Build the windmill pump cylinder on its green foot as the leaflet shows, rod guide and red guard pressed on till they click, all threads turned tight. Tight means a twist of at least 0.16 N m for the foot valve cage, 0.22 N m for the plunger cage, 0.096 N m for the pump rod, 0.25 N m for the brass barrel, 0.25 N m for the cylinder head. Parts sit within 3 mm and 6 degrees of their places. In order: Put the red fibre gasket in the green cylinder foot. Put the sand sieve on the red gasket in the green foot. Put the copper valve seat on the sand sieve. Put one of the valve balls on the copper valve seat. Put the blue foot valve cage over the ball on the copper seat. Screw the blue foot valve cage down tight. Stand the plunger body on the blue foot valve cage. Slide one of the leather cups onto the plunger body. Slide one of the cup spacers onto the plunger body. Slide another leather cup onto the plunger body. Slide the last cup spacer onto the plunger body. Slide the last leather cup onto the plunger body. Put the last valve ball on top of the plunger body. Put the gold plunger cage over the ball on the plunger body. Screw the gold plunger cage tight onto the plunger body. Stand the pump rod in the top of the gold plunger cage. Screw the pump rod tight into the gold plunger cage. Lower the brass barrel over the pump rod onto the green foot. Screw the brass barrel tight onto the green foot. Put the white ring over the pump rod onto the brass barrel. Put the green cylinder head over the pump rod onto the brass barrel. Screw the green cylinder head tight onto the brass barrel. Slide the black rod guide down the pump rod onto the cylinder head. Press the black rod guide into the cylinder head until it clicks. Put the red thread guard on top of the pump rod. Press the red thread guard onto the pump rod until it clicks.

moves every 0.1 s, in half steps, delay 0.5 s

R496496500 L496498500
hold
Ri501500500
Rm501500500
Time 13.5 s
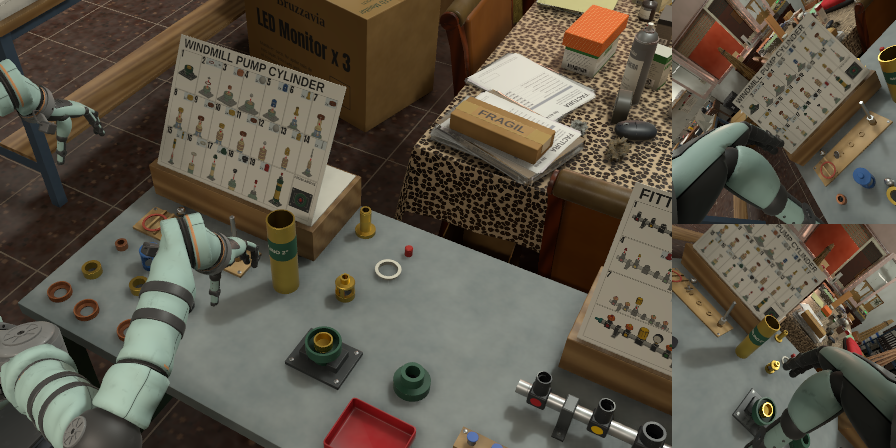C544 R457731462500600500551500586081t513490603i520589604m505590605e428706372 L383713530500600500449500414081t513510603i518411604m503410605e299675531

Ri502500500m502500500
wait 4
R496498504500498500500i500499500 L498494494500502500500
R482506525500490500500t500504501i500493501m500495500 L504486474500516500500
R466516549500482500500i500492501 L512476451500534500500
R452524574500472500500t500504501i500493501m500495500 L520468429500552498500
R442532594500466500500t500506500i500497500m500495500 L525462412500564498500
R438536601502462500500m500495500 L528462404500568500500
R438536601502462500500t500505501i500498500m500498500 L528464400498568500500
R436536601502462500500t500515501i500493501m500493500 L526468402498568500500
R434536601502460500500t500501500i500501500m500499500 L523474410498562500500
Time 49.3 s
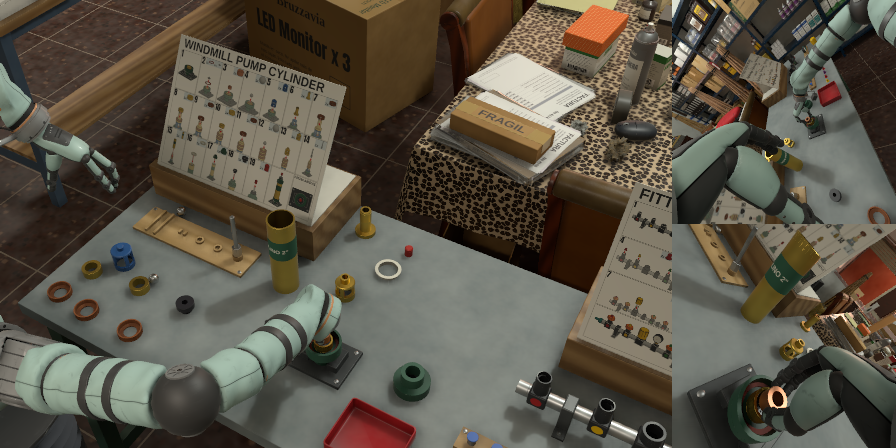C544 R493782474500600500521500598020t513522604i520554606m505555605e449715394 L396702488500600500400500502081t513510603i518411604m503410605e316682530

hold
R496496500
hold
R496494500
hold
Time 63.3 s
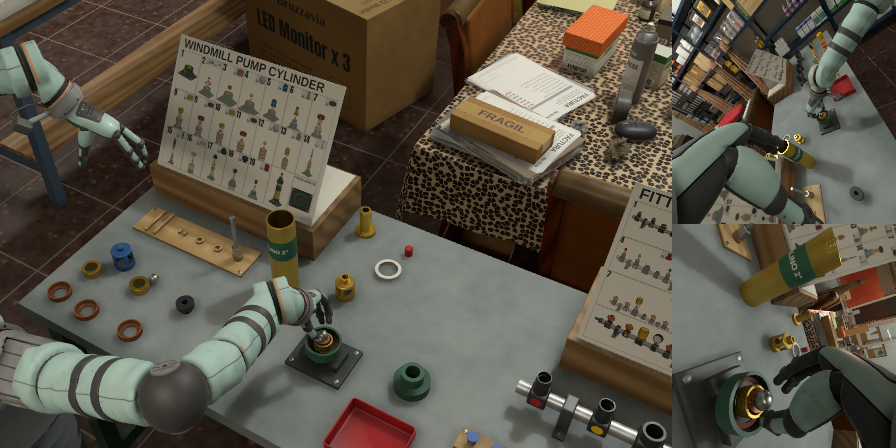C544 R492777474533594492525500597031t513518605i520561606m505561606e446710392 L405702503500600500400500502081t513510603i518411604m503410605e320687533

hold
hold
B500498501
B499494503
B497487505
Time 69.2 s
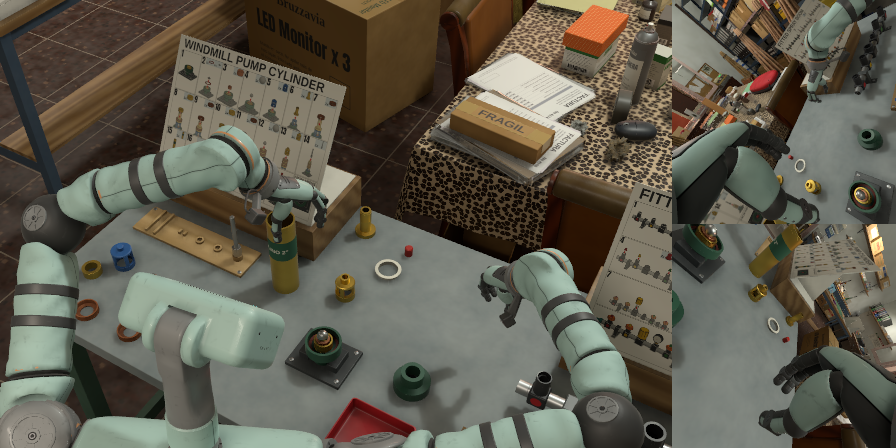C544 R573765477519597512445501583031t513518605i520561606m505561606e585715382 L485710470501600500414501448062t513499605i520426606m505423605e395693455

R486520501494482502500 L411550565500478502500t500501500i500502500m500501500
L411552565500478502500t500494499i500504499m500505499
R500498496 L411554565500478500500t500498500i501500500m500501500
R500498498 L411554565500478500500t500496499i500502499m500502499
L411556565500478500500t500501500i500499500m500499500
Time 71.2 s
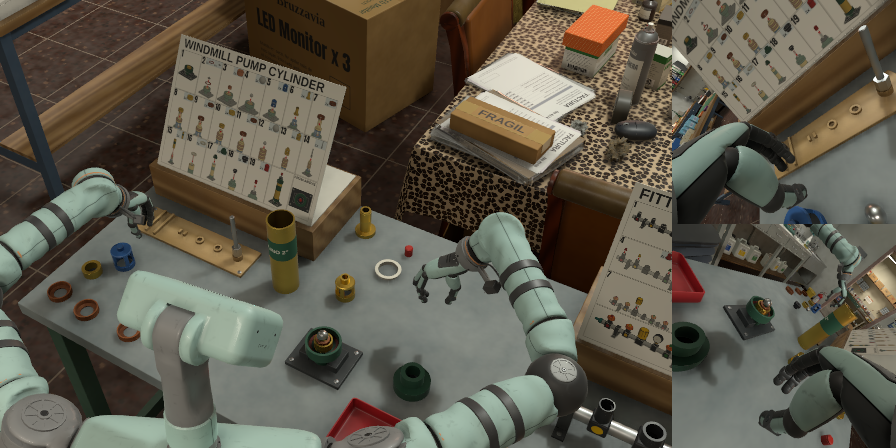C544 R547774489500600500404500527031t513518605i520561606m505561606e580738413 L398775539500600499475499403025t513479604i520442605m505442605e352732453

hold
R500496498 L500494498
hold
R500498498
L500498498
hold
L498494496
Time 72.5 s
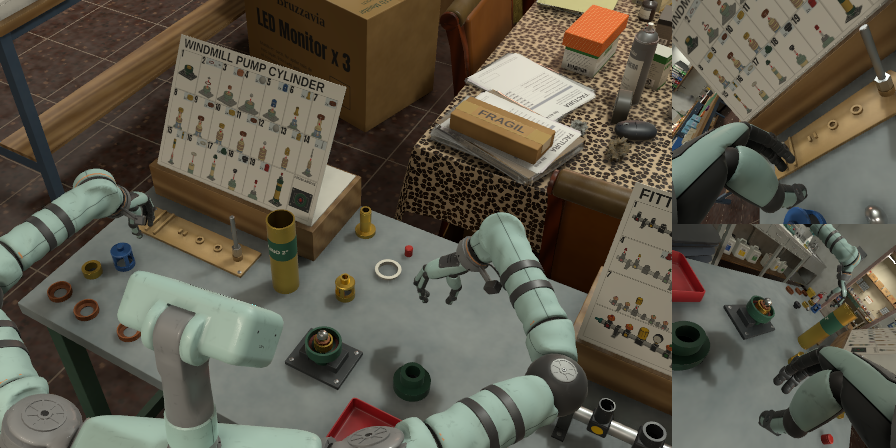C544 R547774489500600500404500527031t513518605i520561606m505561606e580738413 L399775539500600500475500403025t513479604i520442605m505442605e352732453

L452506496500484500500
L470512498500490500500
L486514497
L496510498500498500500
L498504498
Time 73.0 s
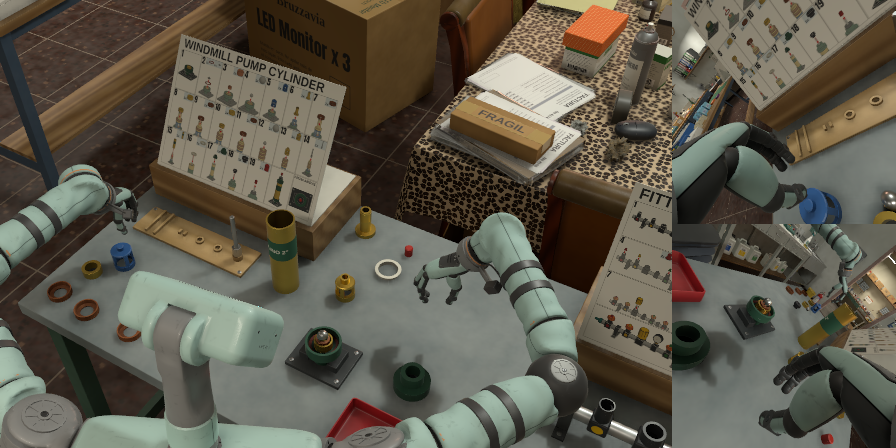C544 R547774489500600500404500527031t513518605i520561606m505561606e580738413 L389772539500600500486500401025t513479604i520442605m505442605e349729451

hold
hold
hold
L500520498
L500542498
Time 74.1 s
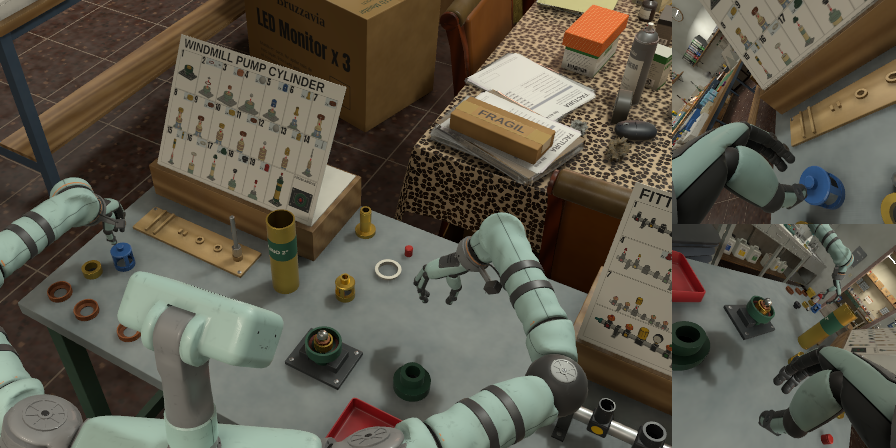C544 R547774489500600500404500527031t513518605i520561606m505561606e580738413 L384780539500600500493500400025t513479604i520442605m505442605e347732449

L500498498
hold
Lt500498500i500502500m500502500
Lt500496500i500504500m500504500
Lt500496500i500504500m500504500
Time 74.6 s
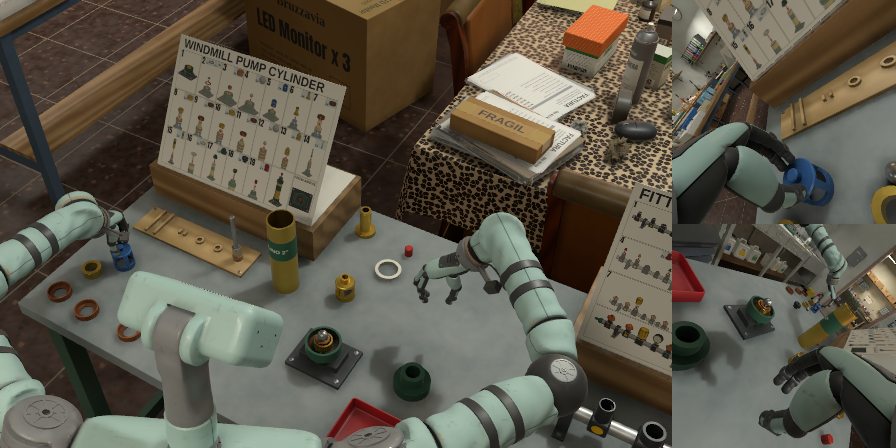C544 R547774489500600500404500527031t513518605i520561606m505561606e580738413 L384787538500600500493500400025t513479604i520442605m505442605e347735449

Lt500496500i500504500m500504500
Lt500497500i500504500m500504500
Lt500497500i500505500m500504500
Lt500496500i500505500m500504500
Li500505500m500504500
Lt500501500m500501500
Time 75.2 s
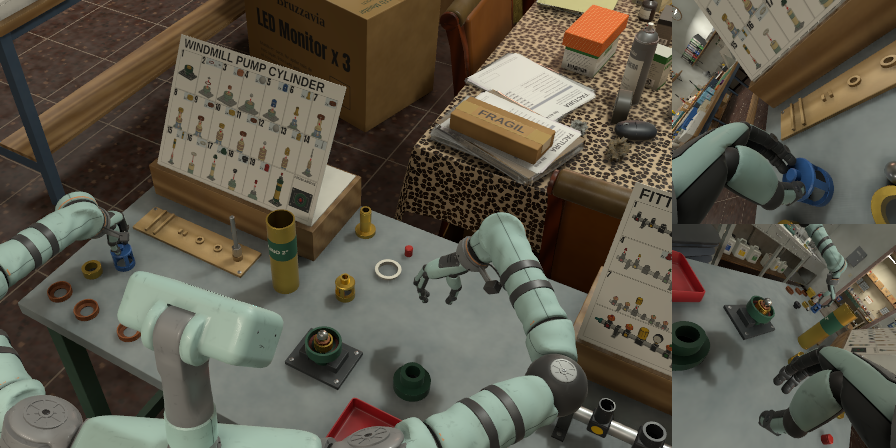C544 R547774489500600500404500527031t513518605i520561606m505561606e580738413 L384788539500600500493500400019t513476604i520445605m505445605e347735449

Lt500496499i499502499m500502499
Lt501490497i499503498m500503498
Lt501485495i499505498m499505498
L498494498i499505498
L498486498i499506498m500506498
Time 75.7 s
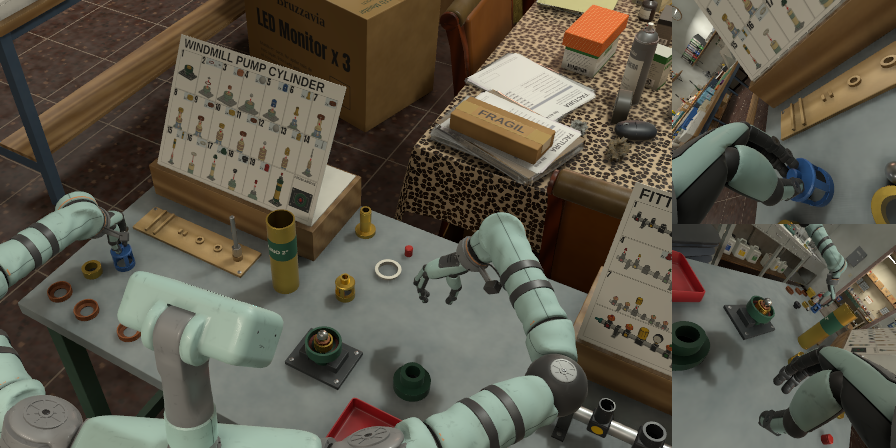C544 R547774489500600500404500527031t513518605i520561606m505561606e580738413 L384787539500600500493500400010t513473605i520451606m506450605e347735449

L500476496m500507497
L504470494i499507498
L513464491
L538458477
L563454461
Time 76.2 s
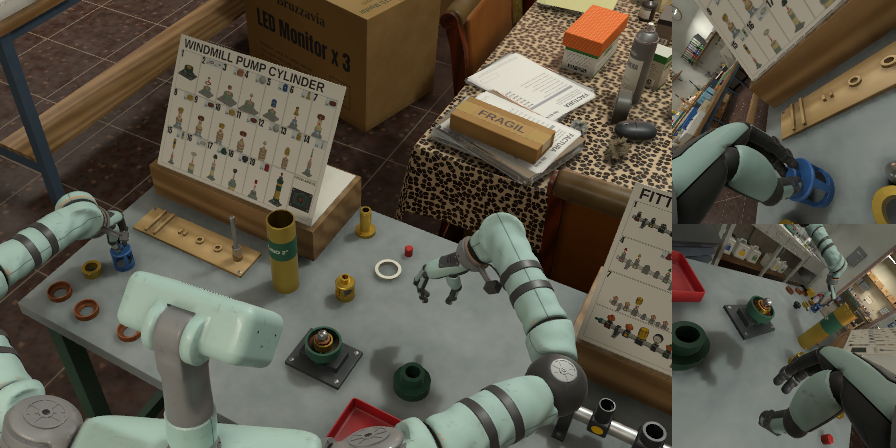C544 R547774489500600500404500527031t513518605i520561606m505561606e580738413 L384787539500600500493500400007t513471604i520452605m505450605e347735449

L582456448
L595462441e519470512
L599468440e525474516
L603470438
L603474438
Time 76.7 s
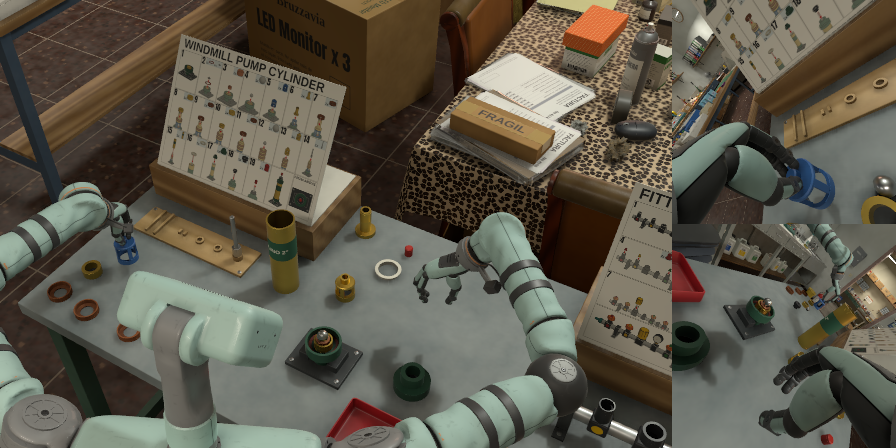C544 R547774489500600500404500527031t513518605i520561606m505561606e580738413 L390778535500600500493500400007t513471604i520452605m505450605e347732449

L603476438
L603478436
L603480436
L603482438
L601482438
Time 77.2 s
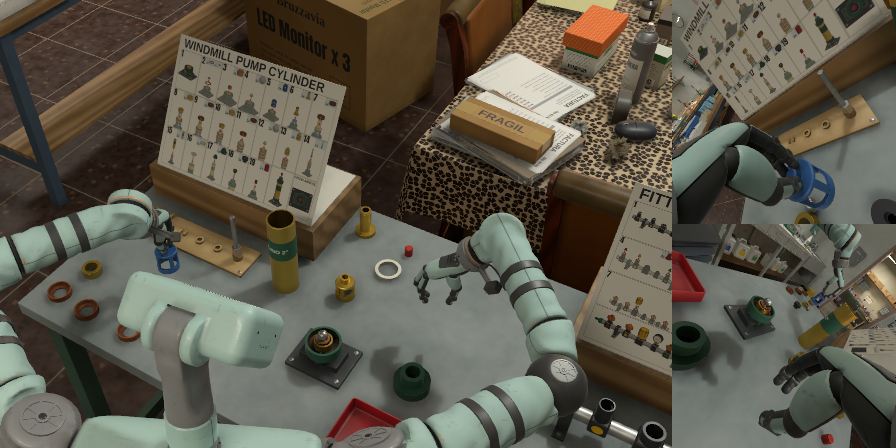C544 R547775489500600500404500527031t513518605i520561606m505561606e580738413 L417769519500600500493500400007t513471604i520453605m505450605e352725452

L601484436
L601486436
L603488438
L601490438
L601492436
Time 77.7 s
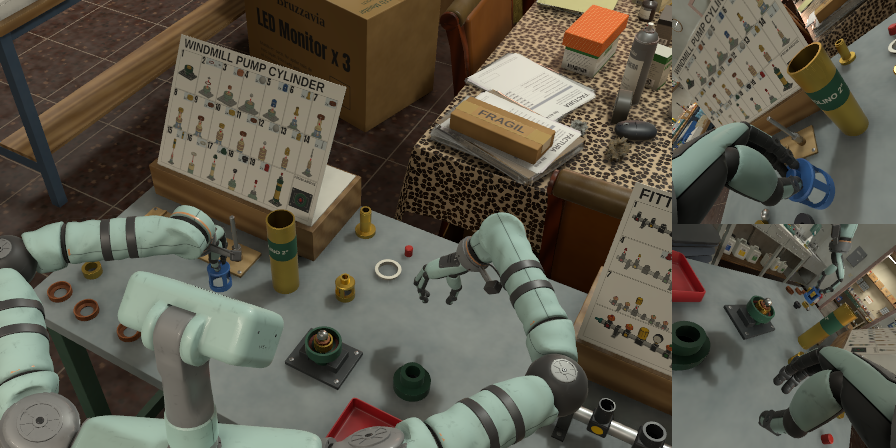C544 R547774489500600500404500527031t513518605i520561606m505561606e580738413 L446765502500600500493500400007t513471604i520453605m505450605e368718460

L599496438
L585502447
L565506459
L536506475
L511506489
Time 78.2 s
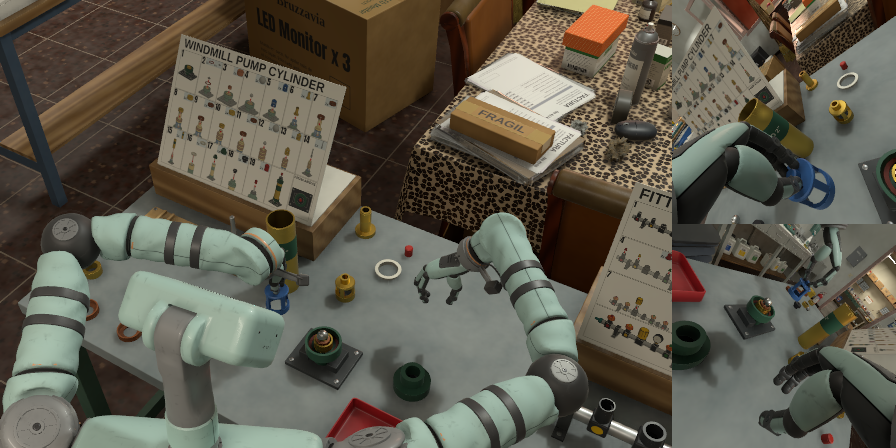C544 R547775489500600500404500527031t513518605i520561606m505561606e580738413 L475762485499600500493500400007t513471604i520453605m505450605e395710463

L500512496
L498518498
L498510498
hold
hold
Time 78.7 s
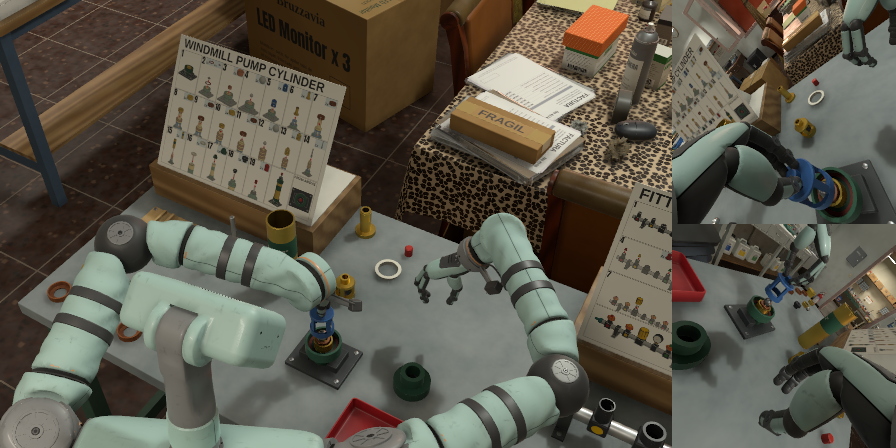C544 R547775489500600500404500527031t513518605i520561606m505561606e580738413 L493764474499600500493500400007t513471604i520453605m505450605e417707459

hold
L496498500t501489496
hold
L496496498504500500500
L496496498510500501500
L496502498510500501500
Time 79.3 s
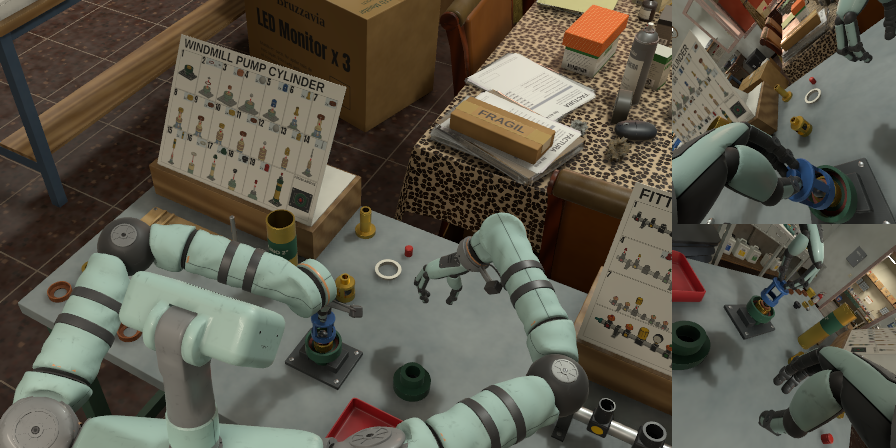C544 R547775489500600500404500527031t513518605i520561606m505561606e580738413 L493767473500600500493500400007t513471604i520453605m505450605e418709460

L496510498
L498518498
L498522498
L498518498
L498512498
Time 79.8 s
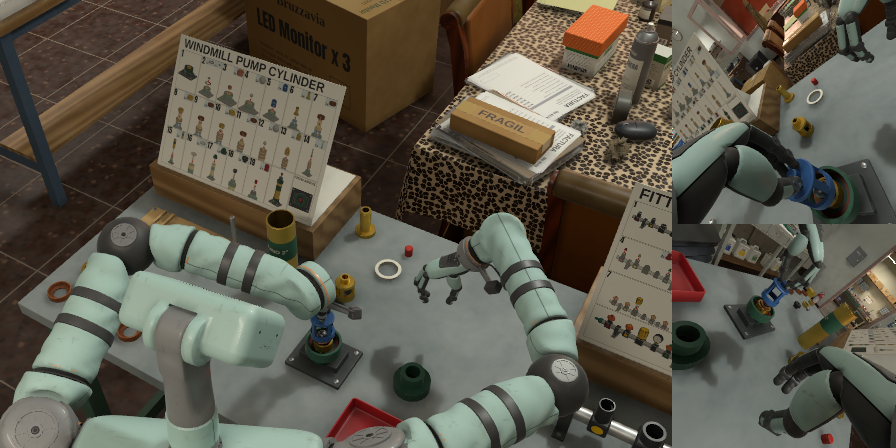C544 R547775489500600500404500527031t513518605i520561606m505561606e580738413 L493767474500600503493503400007t513471604i520453605m505451605e418709459

L498506498
hold
hold
hold
L496500500
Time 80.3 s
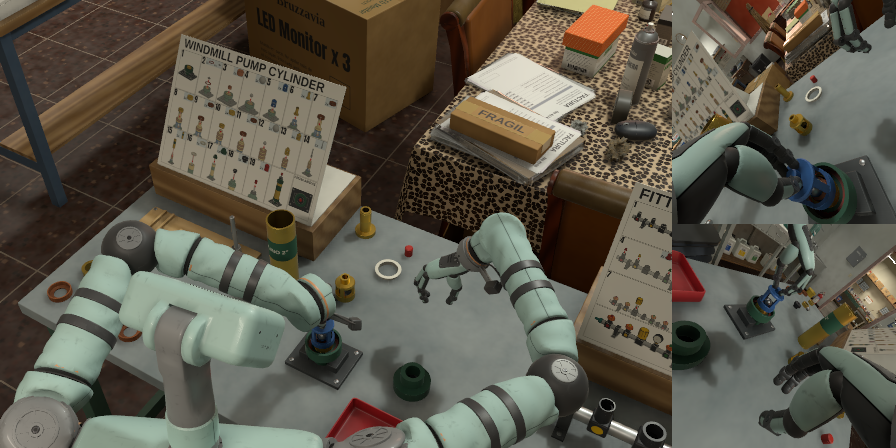C544 R547775489500600500404500527031t513518605i520561606m505561606e580738413 L493772474499600505493505400007t513471604i520453605m505451605e419711460

L496500500500508500500
L496500500500544500500
L494500498500584500500
L494502500500600500500
L494502500500604500500
L494500500502606500500t498489497i498507497
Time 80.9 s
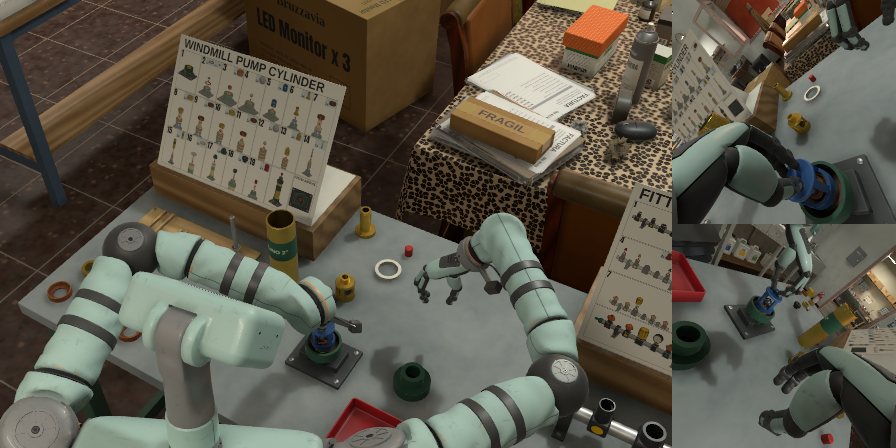C544 R547774488500600500404500527031t513518605i520561606m505561606e580738413 L493773474500600505493505400007t513472604i520453605m505452605e419712460

L496500500502598498500
L496500500500560496500
hold
L496500500500504500500
hold
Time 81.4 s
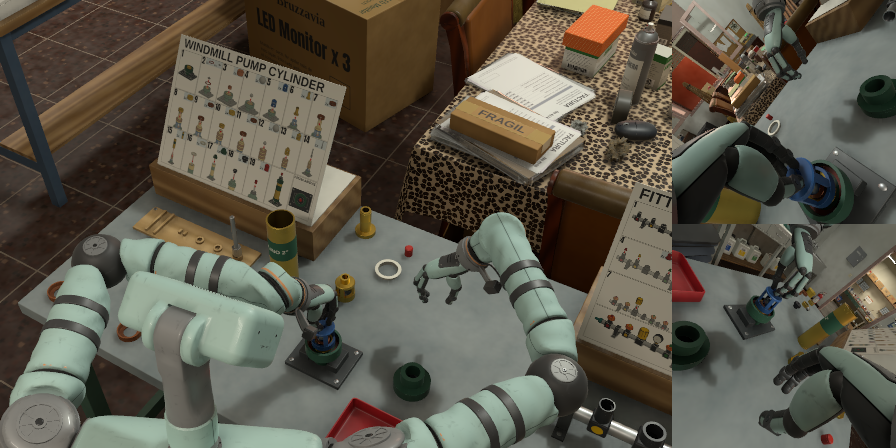C544 R547774489500600500404500527031t513518605i520561606m505561606e580738413 L493773474502600504428504430006t516471604i521452605m505452605e401726467

Lt496490497
L498498498
hold
L496498500
hold
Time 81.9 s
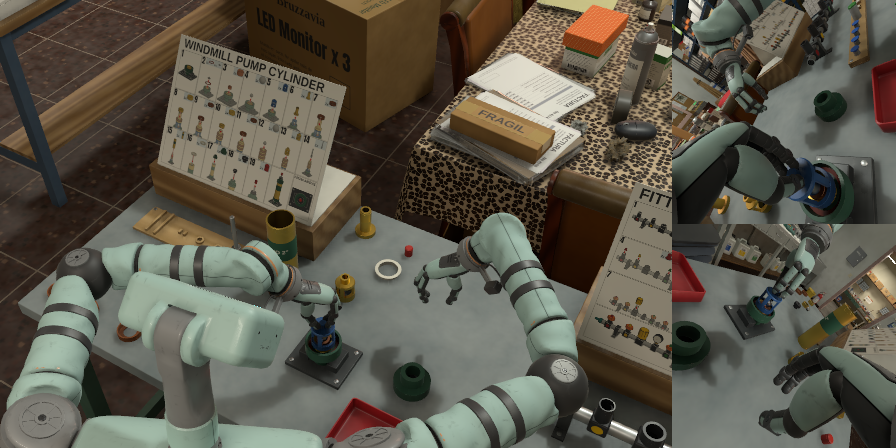C544 R547774488500600500404500527031t513518605i520561606m505561606e580738413 L493773474505600503405506470006t516470604i520452605m505452605e394733467

Lt497491497i498506498m500505498
Lt499496499i499503499m500502499
Lt500501500i500499500m500499500
hold
Lt500502500i500499500m500498500
Lt499503500i500498500m500498500
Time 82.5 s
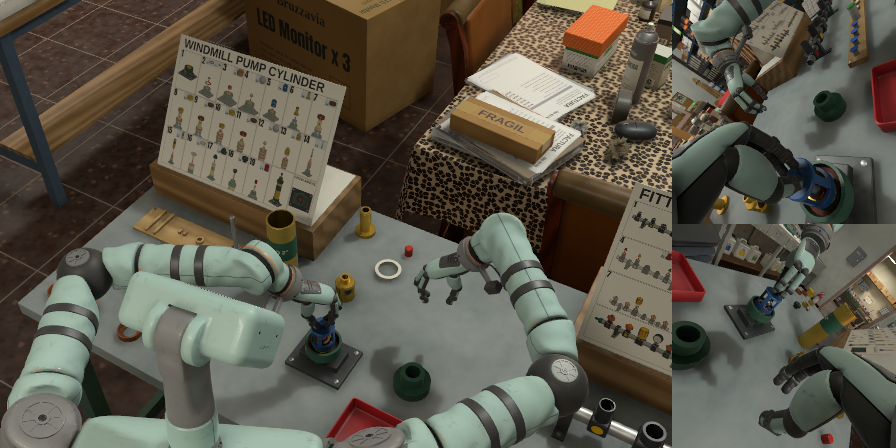C544 R547774488500600500404500527031t513518605i520561606m505561606e580738413 L493773473505600503405505470006t515471604i520452605m505451605e394733467

Lt499506500i500495500m500495500
L498498498t498513500i500488499m500489500
Lt497520500i500484499m500485500
Lt497527499i500482500m500483500
Lt498517499
Lt500505500
Lt500497501
L498504500498500504500
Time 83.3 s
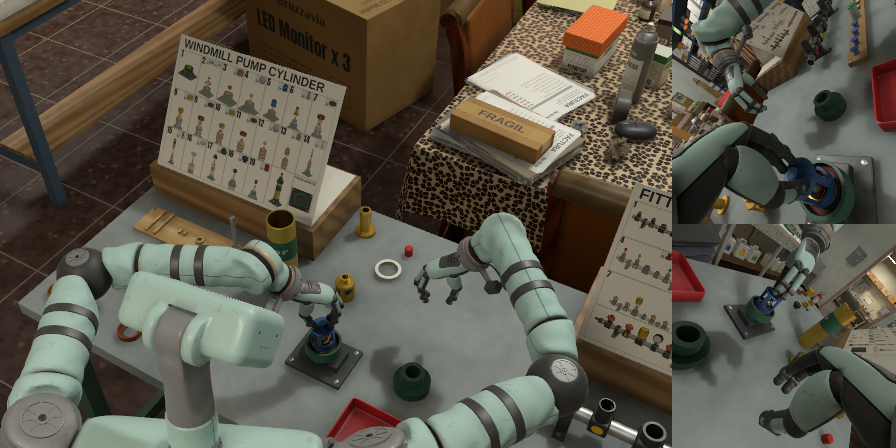C544 R547775489500600500404500527031t513518605i520561606m505561606e580738413 L493773474505600503405505471023t515478604i520442605m505442605e394733467

L500514500495500510500
L523512490495498508500
L548504476498496502500
L523498490500496500500
L480496519502496500500t501494500
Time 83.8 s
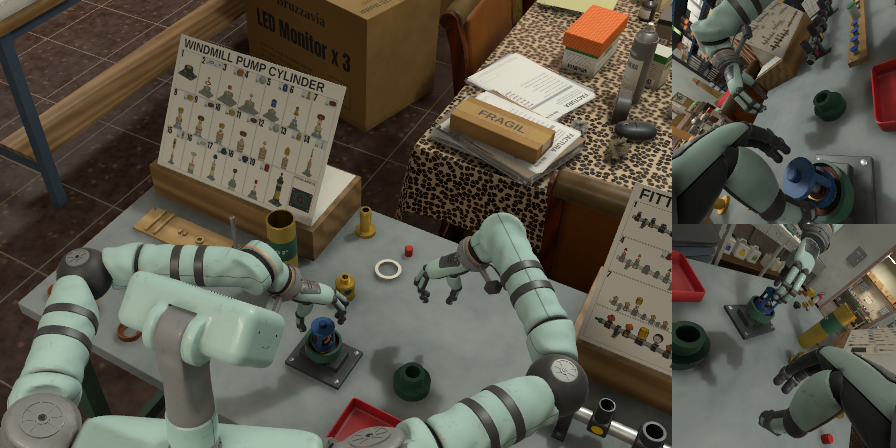C544 R547774489500600500404500527031t513518605i520561606m505561606e580738413 L493774474504600503405505471056t512496604i520427605m505428605e394733467

L474498544500494498500t499493500
L489498557500494498500t497493500
L469498534500496500500
L432498495500496500500t498492500
L455496466502494500500t500499500
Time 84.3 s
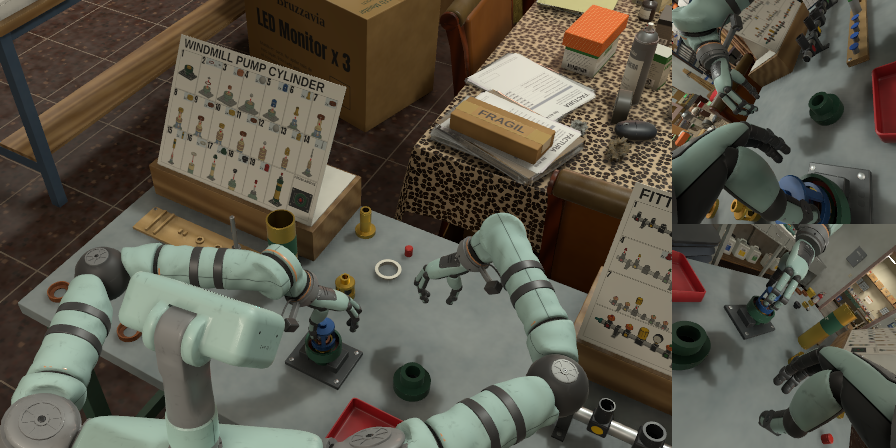C544 R547774488500600500404500527031t513518605i520561606m505561606e580738413 L498776472500600500405500468059t515499605i520427605m505428605e402733467

L506494450500494500500t500502500
L525496438500496500500
L516498429500496500500i501506500
L531498464500496500500i500506500m501504500
L557496517500496500500i500502500m501507500
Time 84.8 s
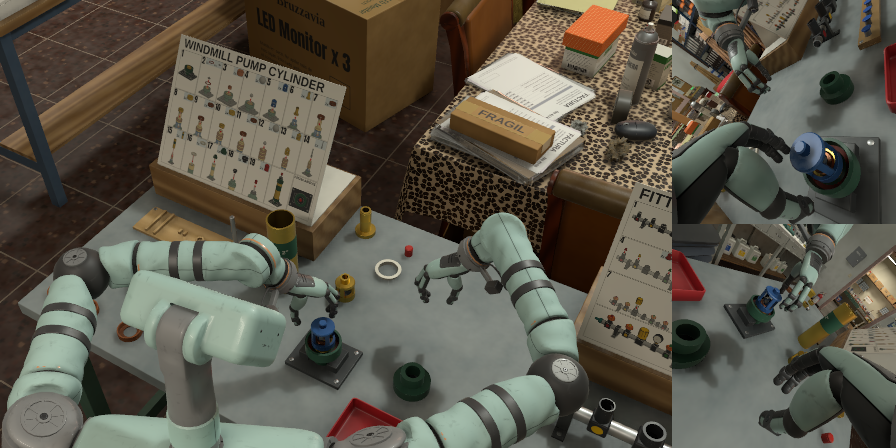C544 R547775489500600500404500527031t513518605i520561606m505561606e580738413 L487777479500600500407500463051t512491604i520427605m505428605e392733467

L531498541498496500500m501502500
L481498539500496500500i500499500
L470498546502496498500
L484498555500496498500
L466498529500494500500t495494500
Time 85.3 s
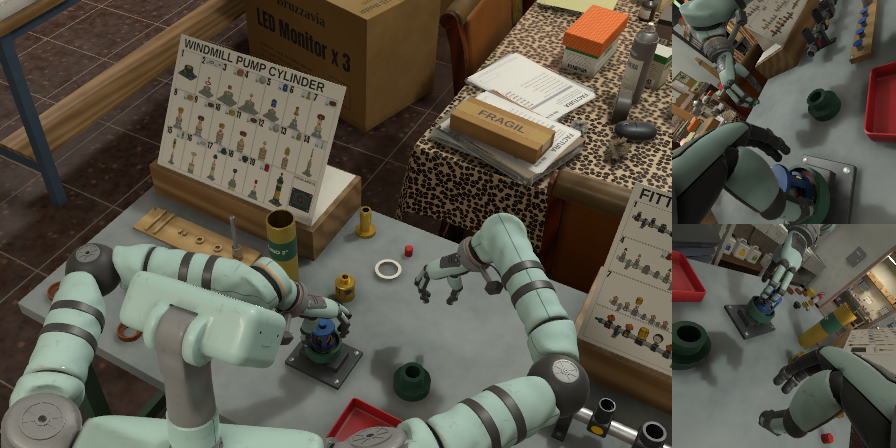C544 R547774488500600500404500527031t513518605i520561606m505561606e580738413 L496776468500600501409500459054t512494604i520428605m505426605e398731467

L433498487502494500500t497494500
L459496463502496500500t500498500
L514496453500496500500t501500500
L533496440498496500500
L523498432500496500500i502505501
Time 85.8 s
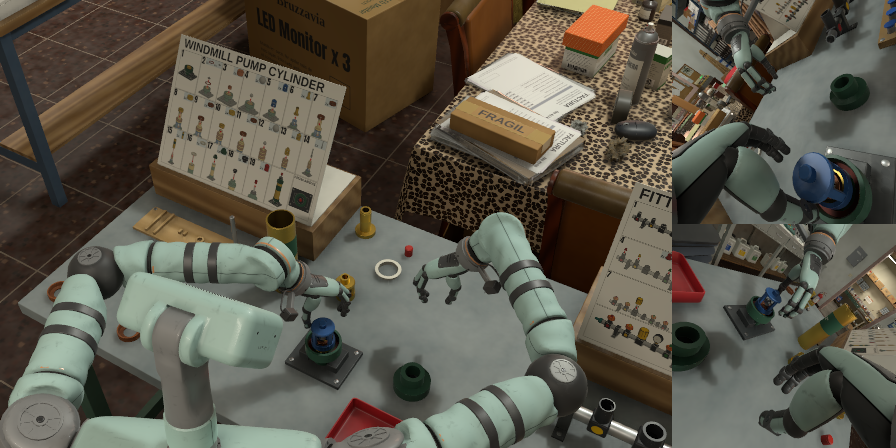C544 R547774489500600500404500527031t513518605i520561606m505561606e580738413 L494777480500600499411500455056t513496604i520428605m506428605e399732467

L533498468500496500500i501505501m500504500
L554496522500496500500i500501500m500506500
L527496542500496500500
L477498538500496500500
L464498543500494498500m500499500
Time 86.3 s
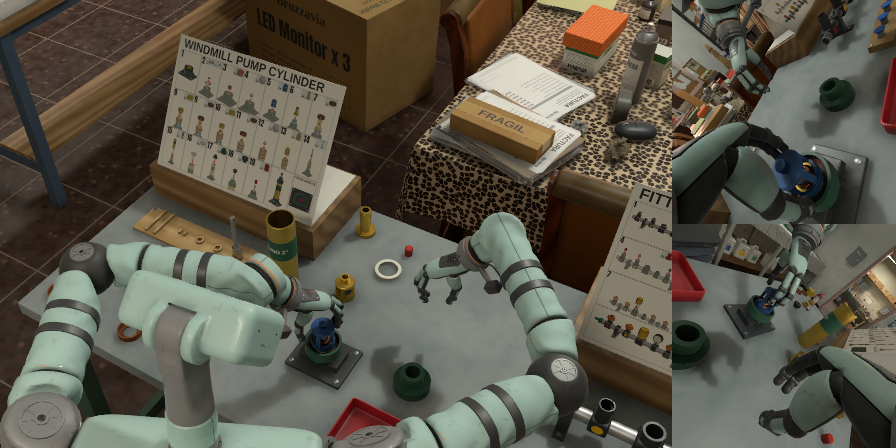C544 R548775489500600500404500527031t513518605i520561606m505561606e580738413 L491777470500600500413500450058t512494604i520425605m505422605e396730467

L478498554500494498500t495497500m500499500
L462498525500496500500t495494500
L435498479502496500500t497493500
L463496457502496500500t500498500
L518496453500496500500
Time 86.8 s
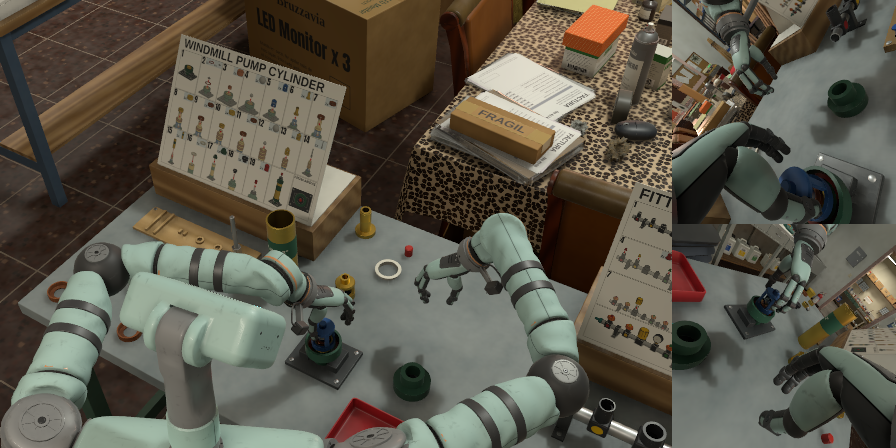C544 R547775488500600500404500527031t513518605i520561606m505561606e580738413 L496777474499600500415499447057t517497604i520428605m505428605e402730467

L538498445500496500500
L531498434500496500500i501505501
L536496473500496500500i501505500m501504499
L550496530498496500500i500502500m501507499
L520498546498496500500t500501500i500500499m500503500
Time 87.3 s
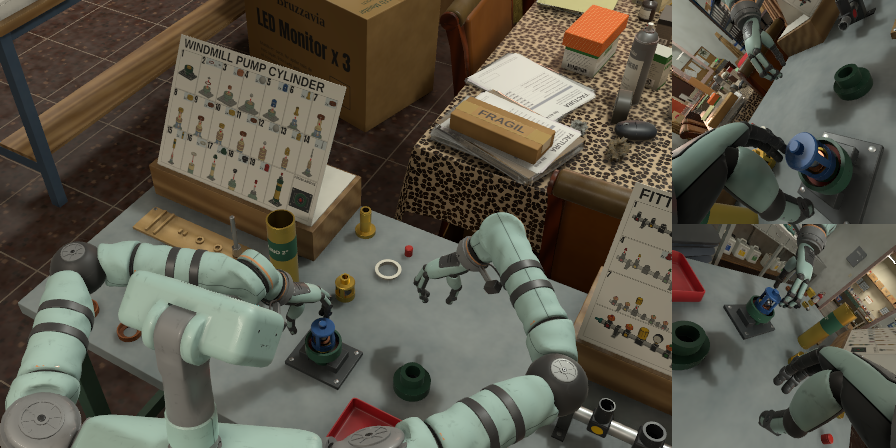C544 R547774489500600500404500527031t513518605i520561606m505561606e580738413 L487777476500600501418501442055t512493604i519424605m505427605e393730467

L473498534500496500500i500499500m500500501
L461496539502494498500
L474498550t495497500
L487498515500498500500t495494500
L493498461t497493500
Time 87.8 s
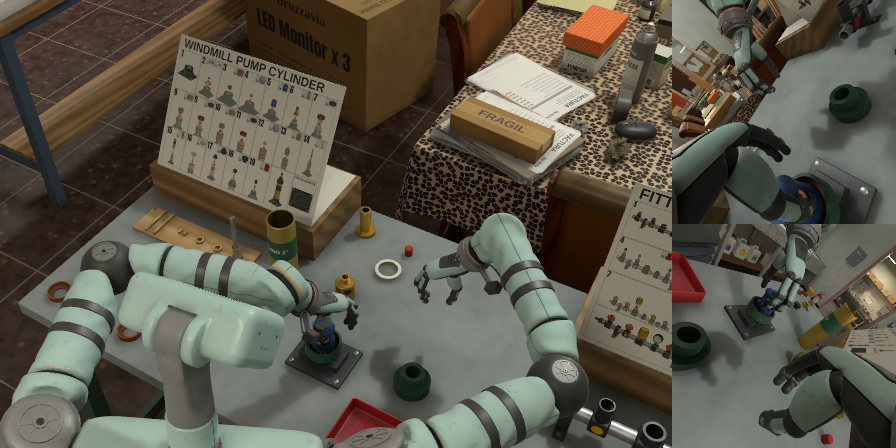C544 R547774488500600500404500527031t513518605i520561606m505561606e580738413 L499777472500600500421499439053t513494604i520428605m506428605e406728466

L496496456
L498496478t501498500
Lt502501500
hold
hold
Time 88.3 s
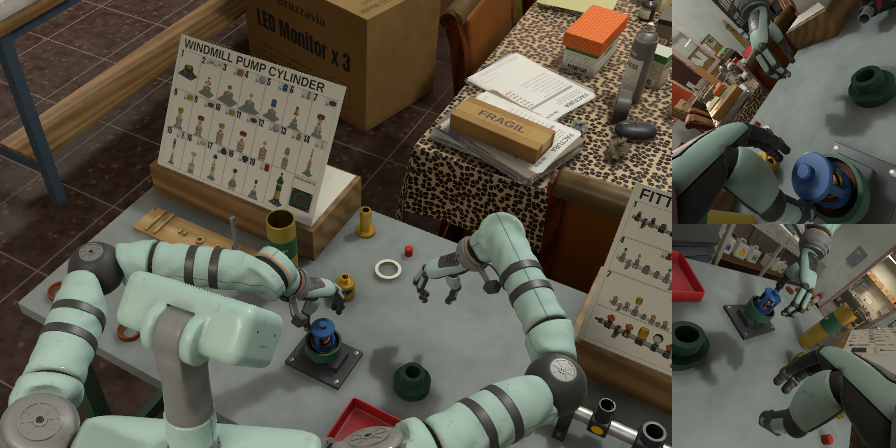C544 R547775489500600500404500527031t513518605i520561606m505561606e580738413 L493777478500600499423500436056t511495604i520427605m506427606e400729467

hold
L531496494
L553496494
L516496501
L467498515
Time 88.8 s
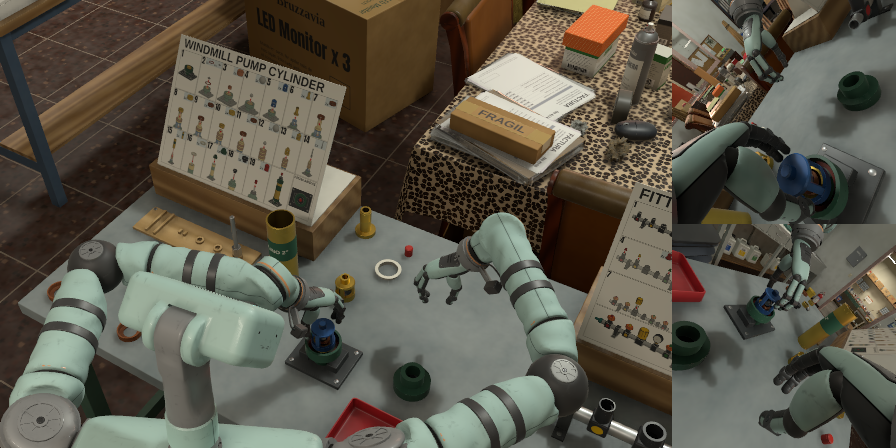C544 R547775489500600500404500527031t513518605i520561606m505561606e580738413 L493777474500600500423500436054t513493604i520427605m506427606e400728467

L461498539t498495500
L470496550t495494500
L453498514
L438498469t497493500
L480496454t500499500
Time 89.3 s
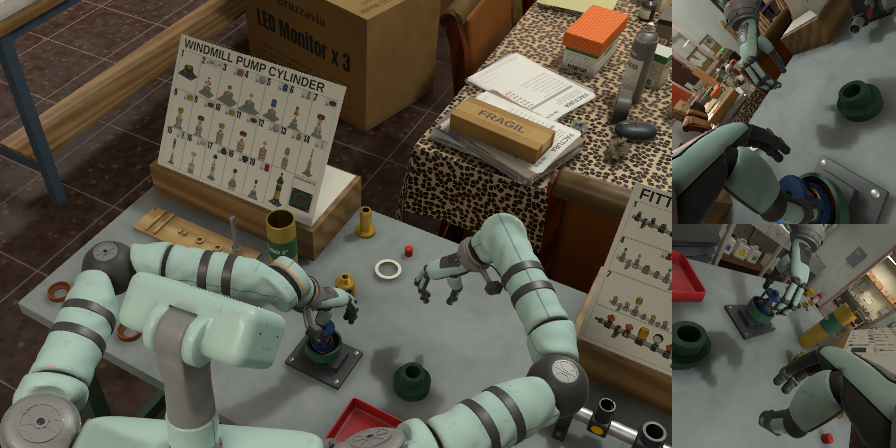C544 R548775488500600500404500527031t513518605i520561606m505561606e580738413 L498777474500600500423499436058t516498604i520427605m506427606e406728466

L530498456t501501500
L540498445t501502500
L533498442i501505500
L541496487i500505500m500505499
L545496538i500501500m500506499
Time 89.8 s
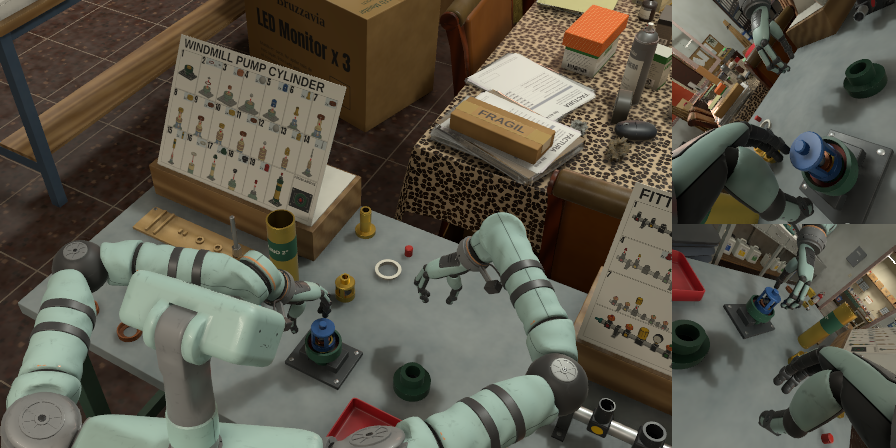C544 R547775489500600500404500527031t513518605i520561606m505561606e580738413 L486777477500600500423500436052t511492604i520427605m506427606e393729467

L506498545m500502499
L465498531
L461496541m500499500
L472498548
L455498512t495494500
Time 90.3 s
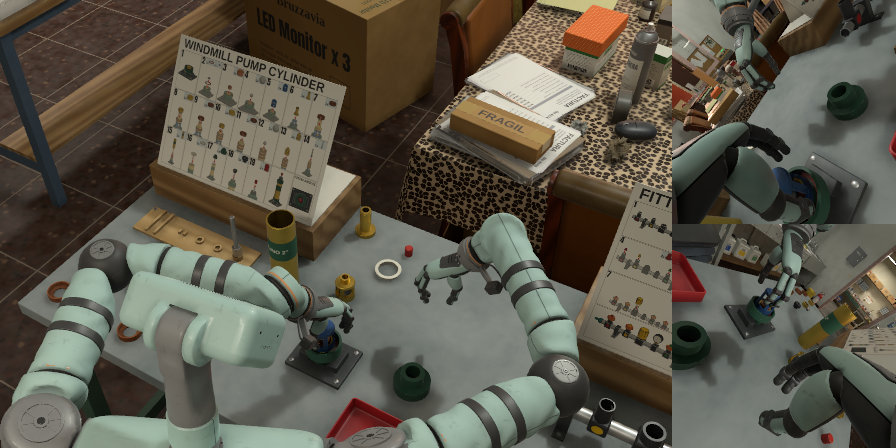C544 R547774488500600500404500527031t513518605i520561606m505561606e580738413 L498777470500600500423499436054t512493604i520428605m505427605e405727466

L438498469t497495500
L478498454t500499500
L530496456
L542498445
L535498441
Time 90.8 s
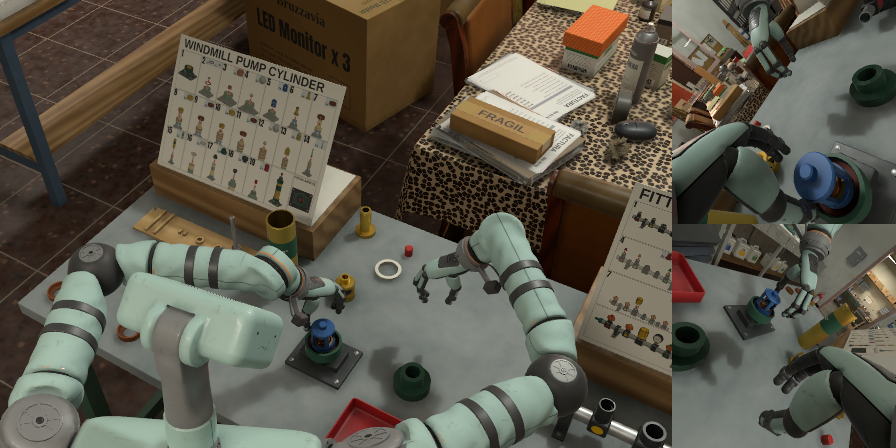C544 R547774489500600500404500527031t513518605i520561606m505561606e580738413 L492777480500600499423500436056t513496604i520428605m505427605e400730467

L541496487i501505500m501505500
L545496540i500501500m500506500
L506498545m500502500
L465498531
L463496541m500499500
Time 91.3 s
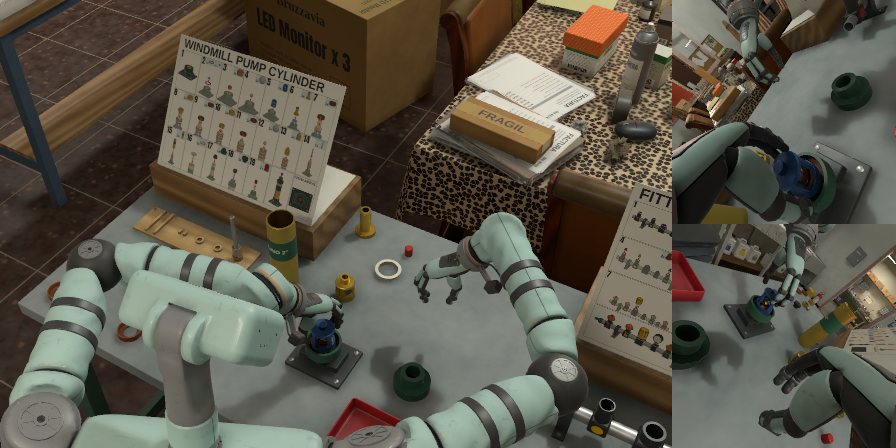C544 R547775489500600500404500527031t513518605i520561606m505561606e580738413 L493777469500600500424500435057t512494604i520426605m505422605e400728467

L472498548
L455498512t495493500
L438498469
L478498454t500499500
L530496456
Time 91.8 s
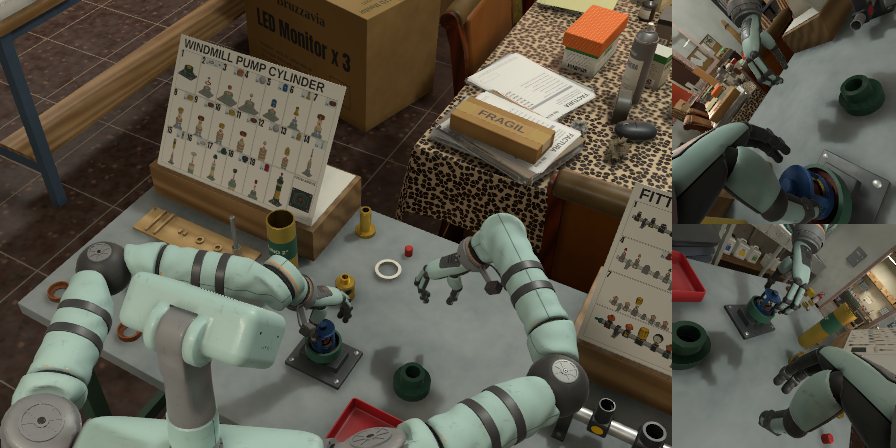C544 R547774488500600500404500527031t513518605i520561606m505561606e580738413 L495777476500600500423500436058t516498604i520428605m505428605e403729467

L542498445
L535498441
L541496485i501505501m501505500
L545494538i500501500m501506500
L508498545m500502500
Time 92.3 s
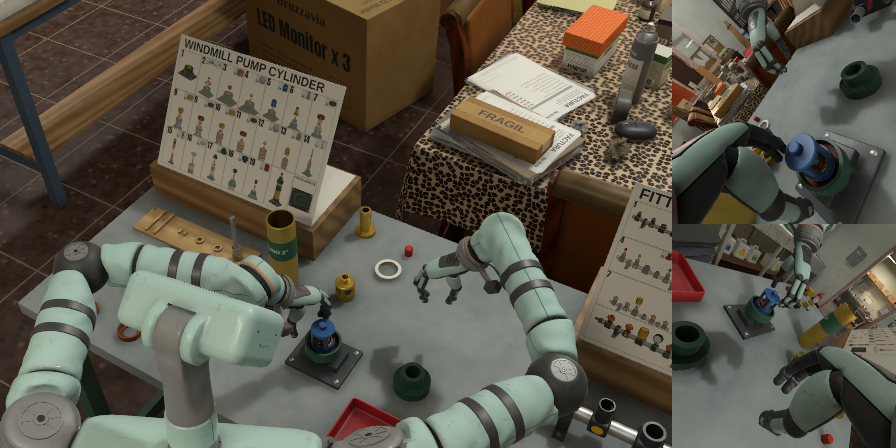C544 R547774489500600500404500527031t513518605i520561606m505561606e580738413 L488777475500600500424500435056t512493604i519423605m505427605e394729467

L465500533
L461498541
L476498548t494497500
L489498507t493493500m500499500
L495498457
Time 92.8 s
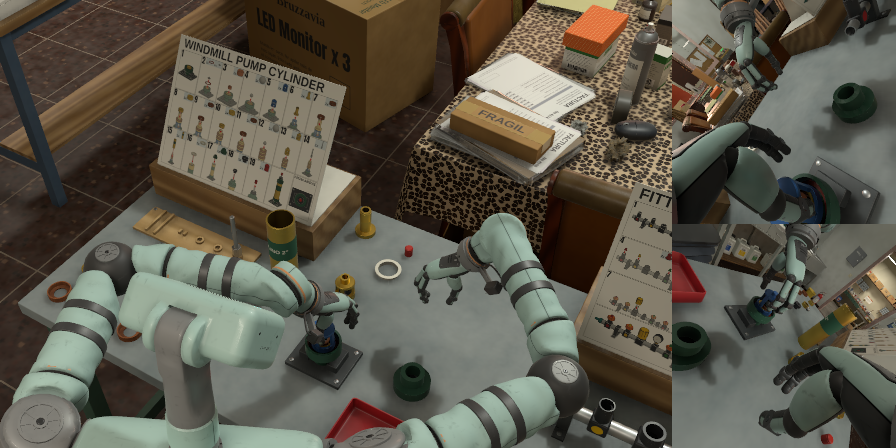C544 R547774488500600500404500527031t513518605i520561606m505561606e580738413 L499777472499600499423499436054t513494604i520428605m506428605e407729466

L495496457t498495500
Lt500498500
Lt502501500
hold
hold
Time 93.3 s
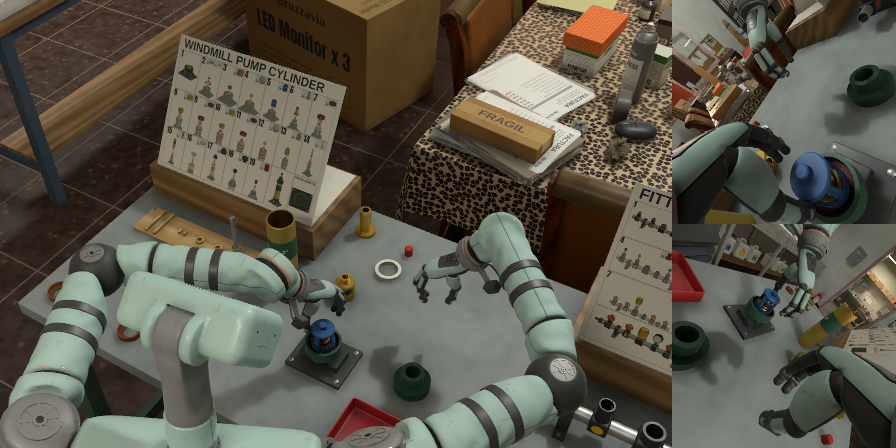C544 R547775489500600500404500527031t513518605i520561606m505561606e580738413 L493778478500600499423500436055t511495604i520428605m505427605e400730467

hold
Lt500493500i500506500m500506500
Lt500488500i500512500m500511500
Li500512500m500512500
Lt501497500i500501500m500500499
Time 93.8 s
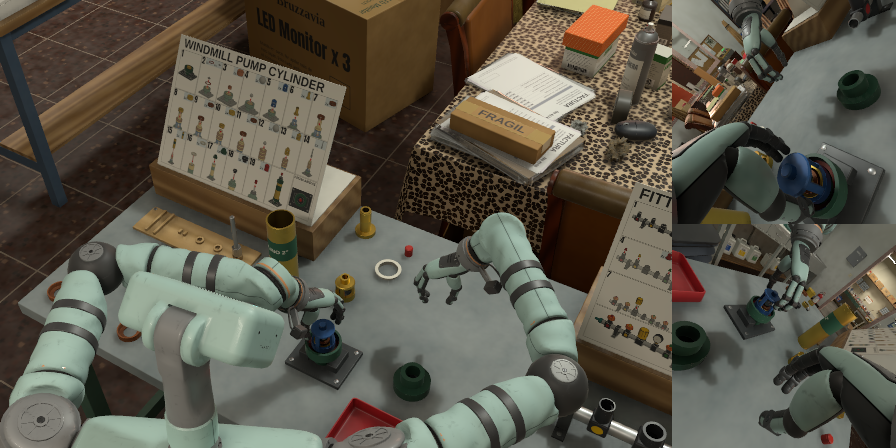C544 R547775489500600500404500527031t513518605i520561606m505561606e580738413 L492778474500600500423500436054t512493604i520428605m505427605e400729467

Lt501491499i499502500m500500499
Lt502483497i499506499m500503498
L498496498500514500500t502481497i499508499m500506499
L500496498500540500500t502480496i499511498m500509498
L500498498500558500500
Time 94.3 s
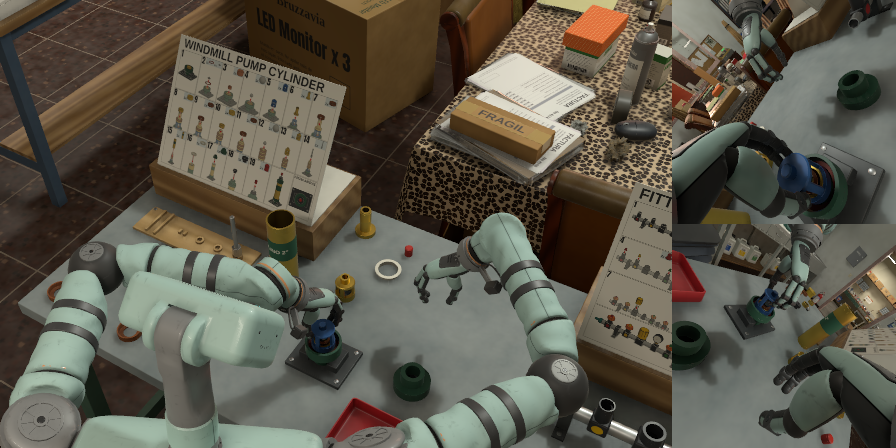C544 R547774489500600500404500527031t513518605i520561606m505561606e580738413 L493778474500600500423500436040t512487604i520435605m505435606e400729467

L498498498500564498500t500481496
L498496496500566498500t498481496
L498496496500566500500m500507499
L498496496500566500500
L498496494500566500500t495481496i500512499
